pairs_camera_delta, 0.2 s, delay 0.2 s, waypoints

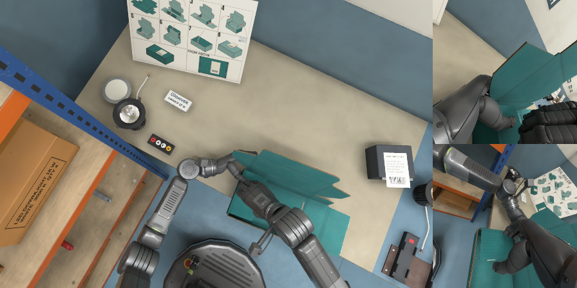R 106 184 869, 4 29 96, -66 -72 24, 70, tips 15 5 125, 21 89 125, 4 91 125, -12 91 122, -28 93 107. L 130 93 925, 85 52 2, -48 81 -34, 58, tips 14 -9 124, 21 -82 126, 4 -82 125, -12 -82 122, -28 -85 109. Base. Camera 1762, 1 -22 -97

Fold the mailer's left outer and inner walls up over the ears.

R: position x=-42 y=-7 z=+6 rotation rx=+3.1 ry=-8.8 rz=-22.9 grip=+3 thumb thumb_x=+0 thumb_y=-2 thumb_z=+0 index index_x=+0 index_y=+1 index_z=+0 middle middle_x=+0 middle_y=-1 middle_z=+0 ring ring_x=+0 ring_y=+0 ring_z=+0 little little_x=+0 little_y=-1 little_z=+1 | L: position x=+0 y=+0 z=+1 rotation rx=+0.3 ry=+0.1 rz=+0.0 grip=-2 thumb thumb_x=-3 thumb_y=-2 thumb_z=-1 index index_x=+0 index_y=+0 index_z=+0 middle middle_x=+0 middle_y=+0 middle_z=+0 ring ring_x=+0 ring_y=+0 ring_z=+0 little little_x=+0 little_y=+1 little_z=+0 | base forward=+0 left=+0 turn_left=+0.0
